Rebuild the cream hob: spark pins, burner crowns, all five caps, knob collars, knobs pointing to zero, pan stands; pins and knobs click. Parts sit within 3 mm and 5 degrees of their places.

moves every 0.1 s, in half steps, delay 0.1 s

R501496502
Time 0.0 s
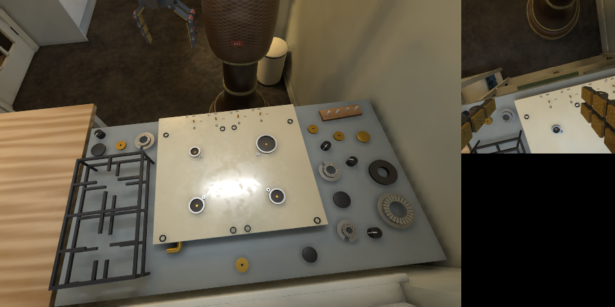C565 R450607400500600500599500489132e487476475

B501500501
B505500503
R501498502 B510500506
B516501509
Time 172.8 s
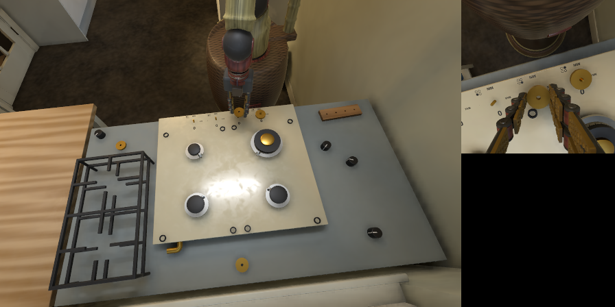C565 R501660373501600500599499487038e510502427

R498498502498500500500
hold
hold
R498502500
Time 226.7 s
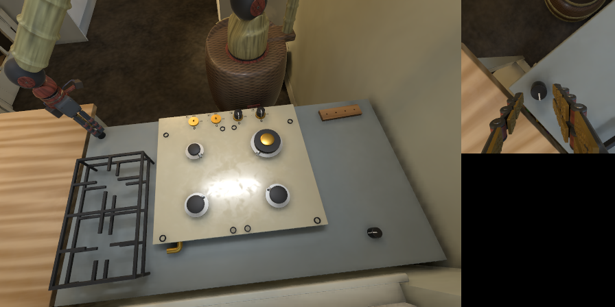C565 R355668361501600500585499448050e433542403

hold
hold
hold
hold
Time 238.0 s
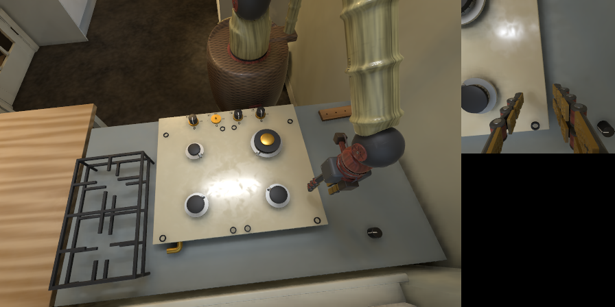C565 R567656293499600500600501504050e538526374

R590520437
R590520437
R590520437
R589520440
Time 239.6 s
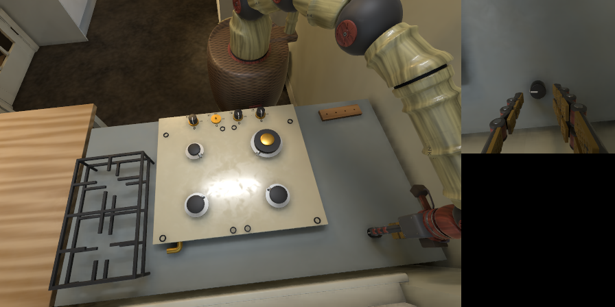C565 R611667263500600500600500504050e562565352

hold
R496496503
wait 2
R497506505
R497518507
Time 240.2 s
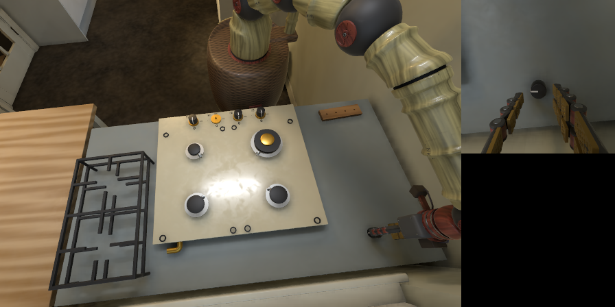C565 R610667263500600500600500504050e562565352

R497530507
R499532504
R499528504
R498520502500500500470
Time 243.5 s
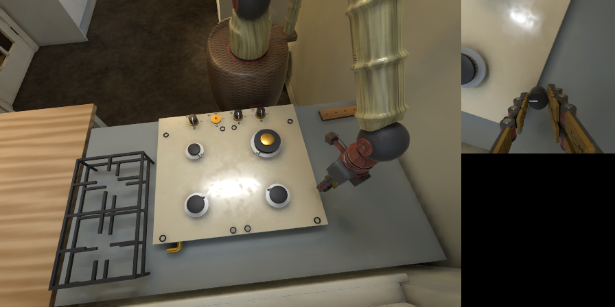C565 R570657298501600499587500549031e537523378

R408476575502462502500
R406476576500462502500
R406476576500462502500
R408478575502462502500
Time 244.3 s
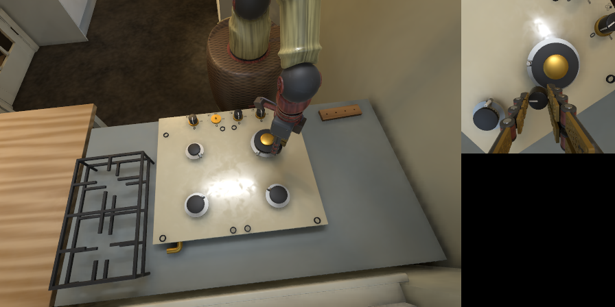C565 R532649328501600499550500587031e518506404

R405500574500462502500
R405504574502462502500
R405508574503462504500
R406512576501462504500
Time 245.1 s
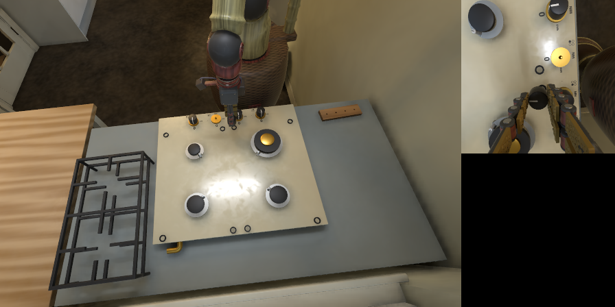C565 R492652360502600499496501600031e508502424

R437520548
R461522529500496502500
R484516513
R495504505
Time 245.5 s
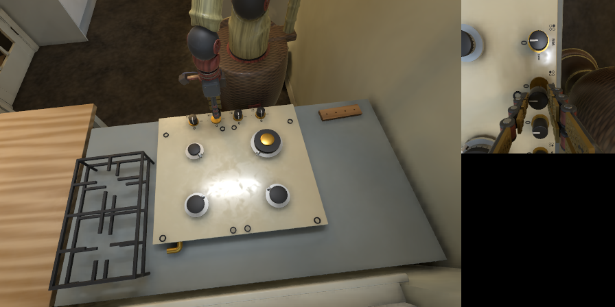C565 R480657371501600499488501599031e504503425

hold
hold
hold
hold
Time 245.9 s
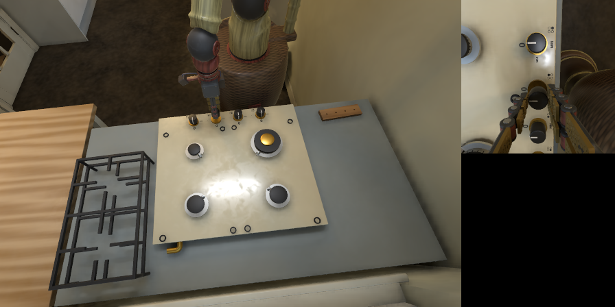C565 R479658371500600500487500599031e504503425

R500498500
R502500500
hold
hold
hold
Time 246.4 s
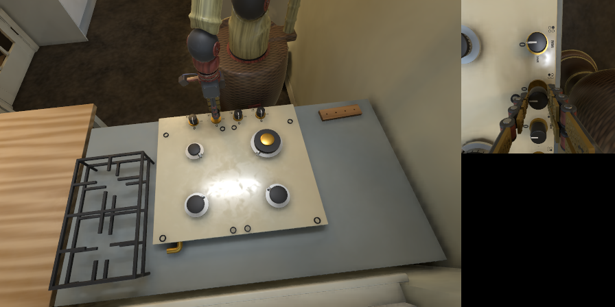C565 R479658371500600500487500599031e504503424

R498504502
R496512503
R496512503
R498506500
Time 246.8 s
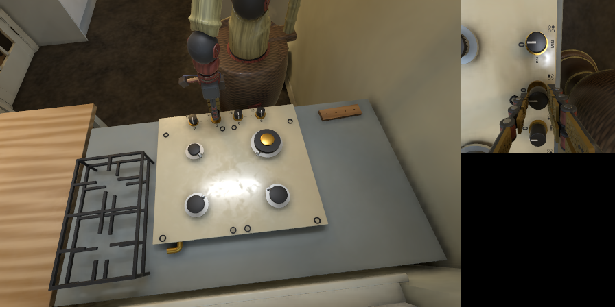C565 R479660371501600500487500599031e503504423

R500504502
R500506502
R500504502
hold
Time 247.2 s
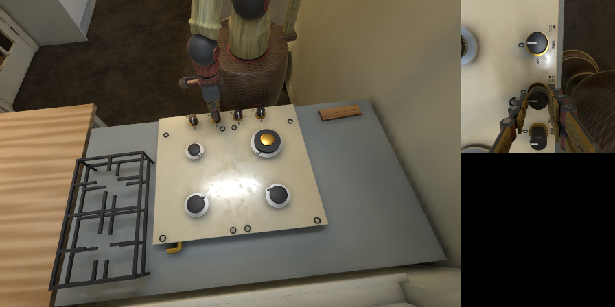C565 R479662371500600500487500599031e502504422

hold
hold
R500504502
R500510502
R500514502
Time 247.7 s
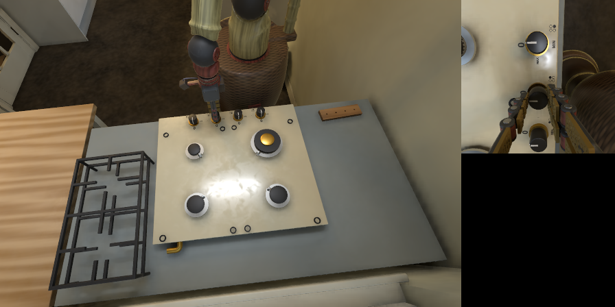C565 R479663371500600499487501599031e502505421

R501516504
R501524504
R501530504
R501530504
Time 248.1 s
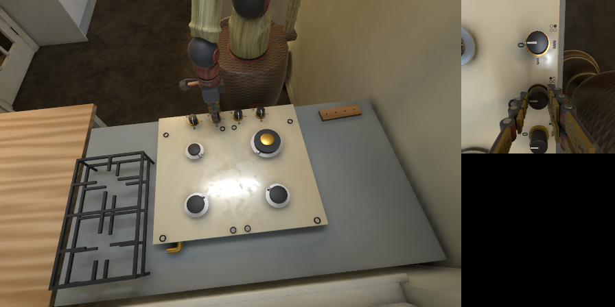C565 R478663370500600500487500599031e501505419

hold
hold
R501520504
R501512504
R501504504
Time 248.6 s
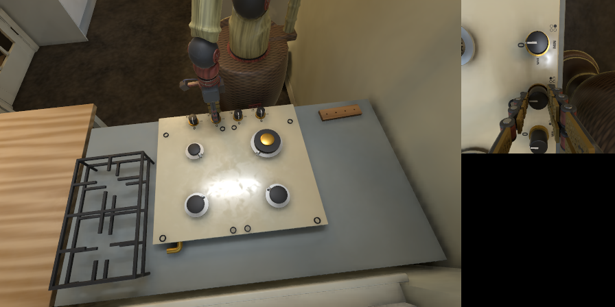C565 R478663370500600499487501599031e501506419

R501496504
R501494504
hold
hold
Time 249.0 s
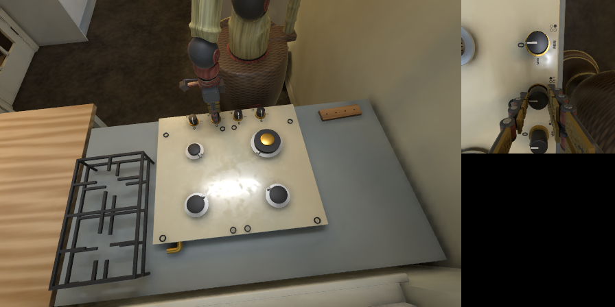C565 R478663370500600500487500599031e501505420

R501494504500500500514
hold
hold
hold
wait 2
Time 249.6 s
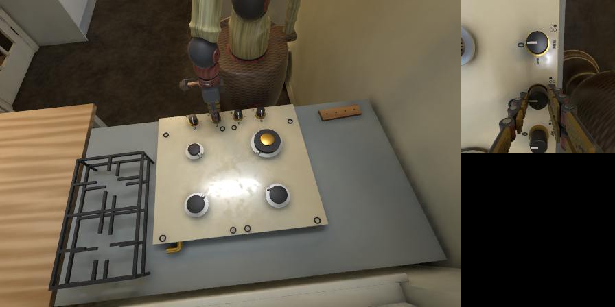C565 R479663371500600500487500599034e502505420

hold
hold
hold
hold
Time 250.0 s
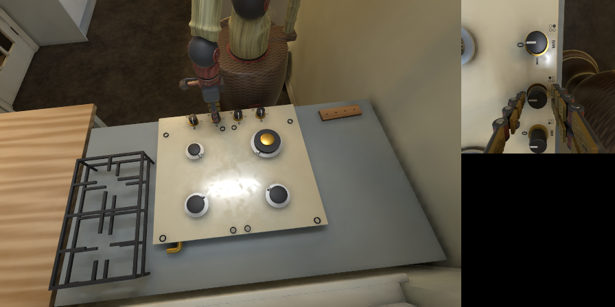C565 R479663371500600500487500599045e502505420

R500480502
R498464498500500500521
R482448481500504500500
R465448462500512500500
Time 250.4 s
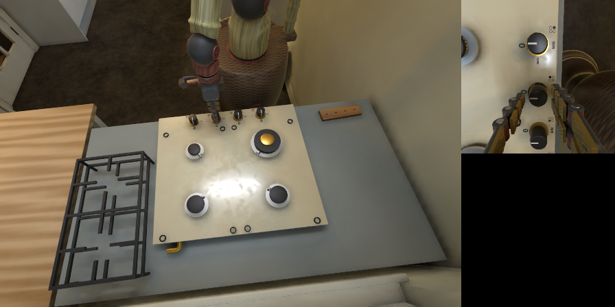C565 R478661371500600500487500599045e503504423

R444456437500530500500
R432472425500548500500
R424482418500560500500
R424486418500566500500
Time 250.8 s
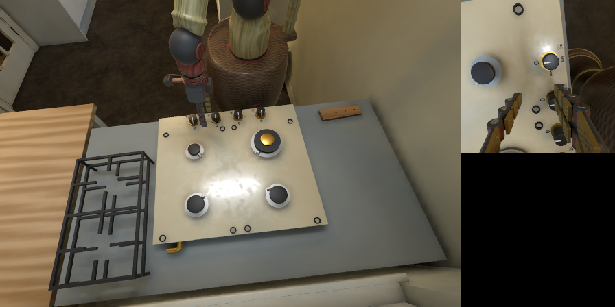C565 R469651359500600500506500600059e500503419

R427486422500568500500
R429486421500570502500
R429484421498570502500
R429486419498568502500
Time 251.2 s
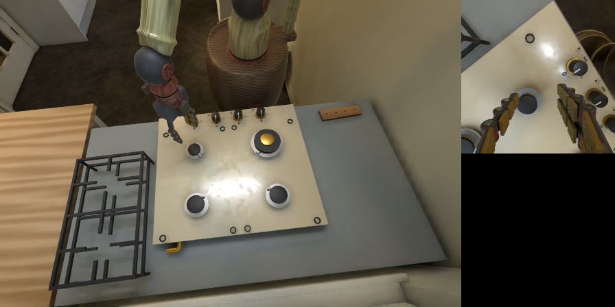C565 R455649344501600500546499589066e491507407

R429486419498568502500
R429490419498570502500
R429490421498570502500
R429492421498568500500
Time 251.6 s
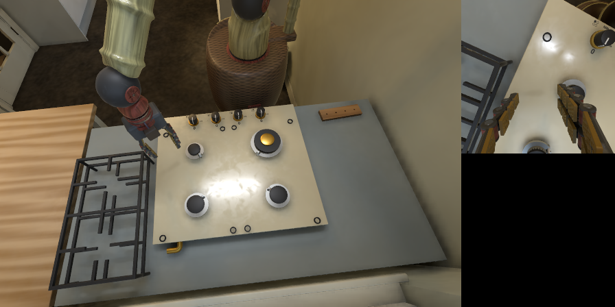C565 R440647327501600501583499556066e482514395

R429494419498568500500
R429496419498570502500
R429496419498570502500
R429496421498568502500
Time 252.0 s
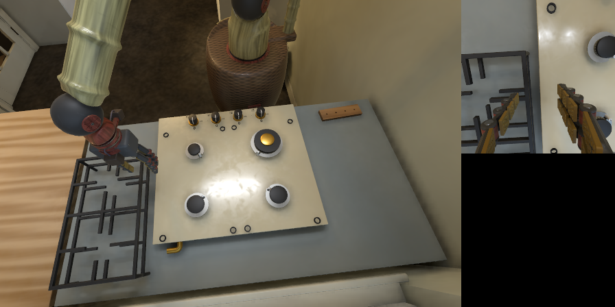C565 R425646310501600501600499510066e472524383

R429496421498568502500
R429498421498568502500
R431500421498558502500
R436502428498544500500
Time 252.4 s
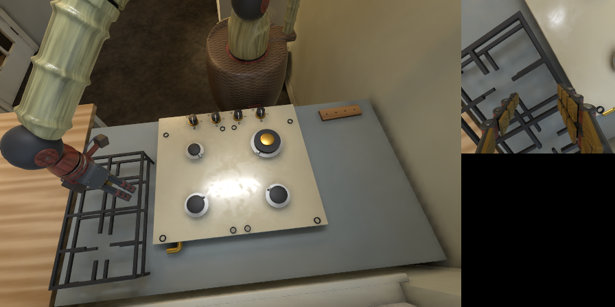C565 R408646291501600501590500456066e463538371

R451502444498526500500
R469500463496512503500
R487498482
R497494496498500502500
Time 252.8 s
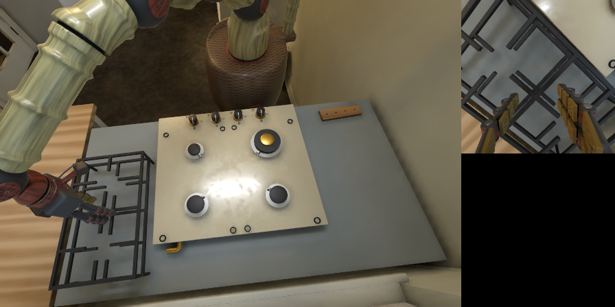C565 R398647279501600501578500438066e455554362

hold
hold
hold
hold
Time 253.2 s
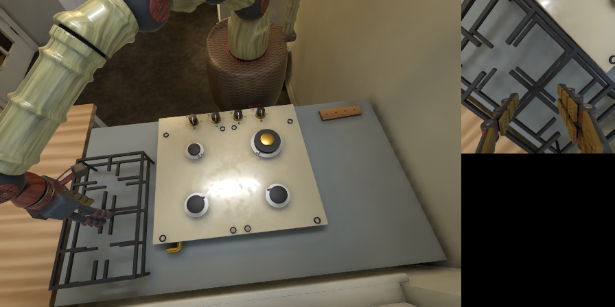C565 R396647277500600500578500437066e455555362

R505494503
hold
hold
hold
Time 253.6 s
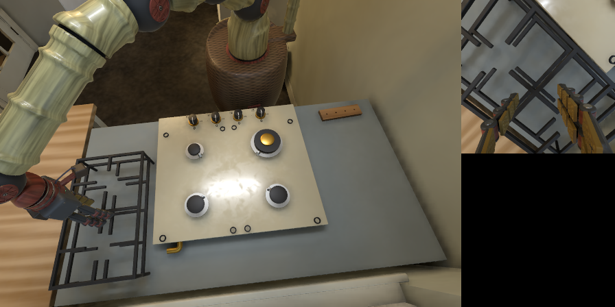C565 R397647277500600500578500437066e455554362

hold
R503514504
R502530502500498500500
R503538504
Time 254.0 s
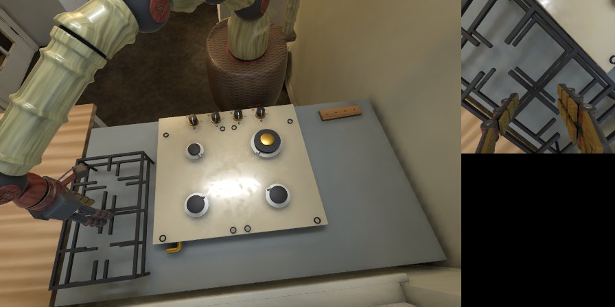C565 R397648277500600500578500437066e455555362

R500528502498498500464
R501516504
R503506504
hold
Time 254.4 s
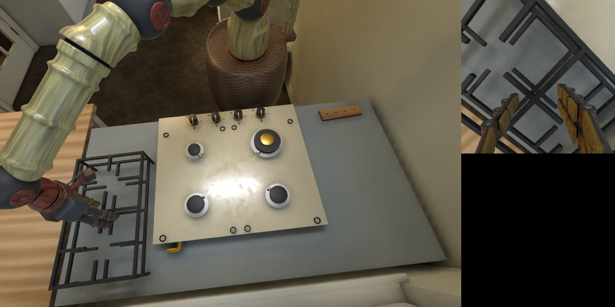C565 R396655277500600500579500438066e455558361

hold
hold
hold
hold
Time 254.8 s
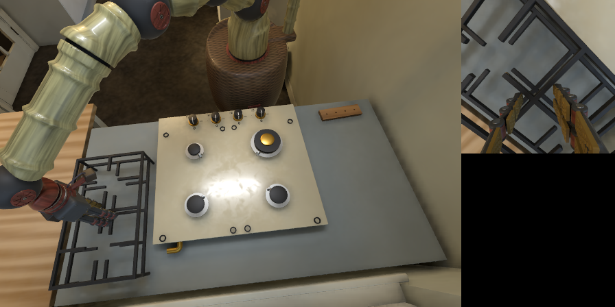C565 R397655277500600500579500438048e455558361

hold
hold
hold
R503484506
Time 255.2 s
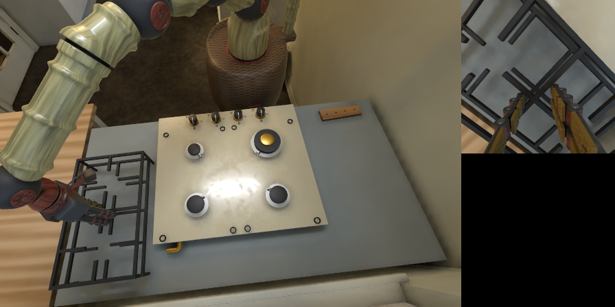C565 R396655277500600499578500438043e455558361

R503470506
R503448504
R509426505
R534416510
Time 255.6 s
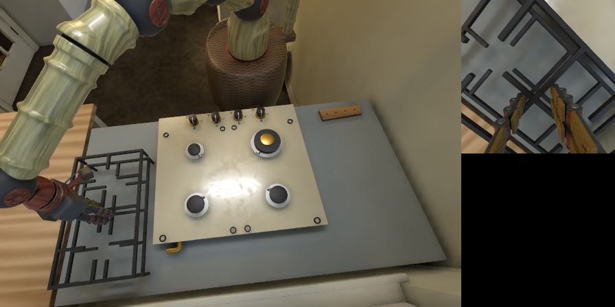C565 R397651277501600500579500438042e455556361

R567428521
R590452527
R599476531
R601490531
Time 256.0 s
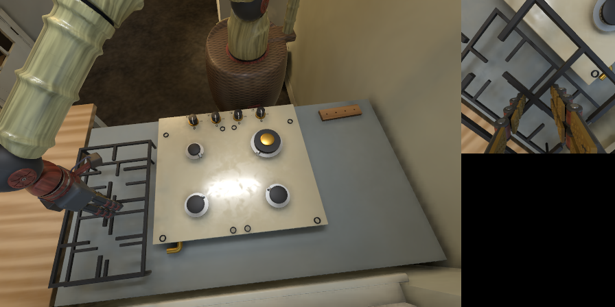C565 R410641281499600499578500438042e463541367

R599490529
R601488529
R601486531
R603486532502500500500
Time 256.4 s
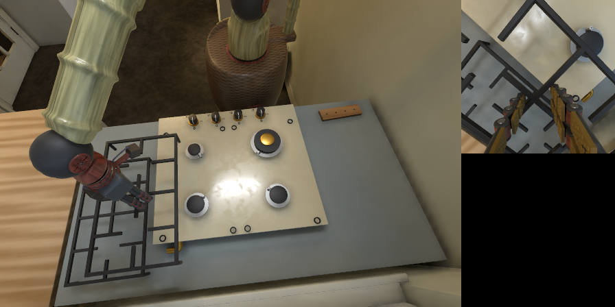C565 R431641286500600499578500438042e474530372

R603488532
R601488531
R601488531
R601488531502500498500
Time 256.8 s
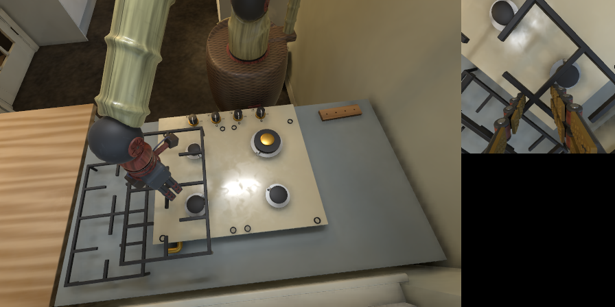C565 R452641292499600499578500437042e485521378

R601490531
R601488529
R601488531
R603488530
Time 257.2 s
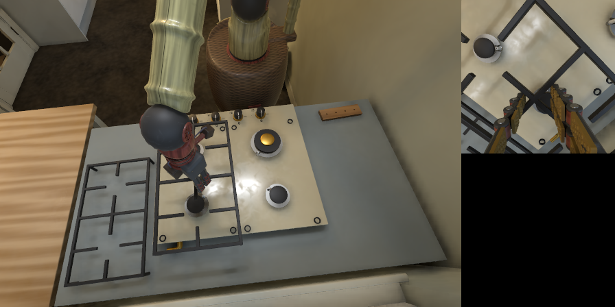C565 R470641298500600499578500437042e495516384

R601488533
R601490533502500500500
R601488531
R603490530
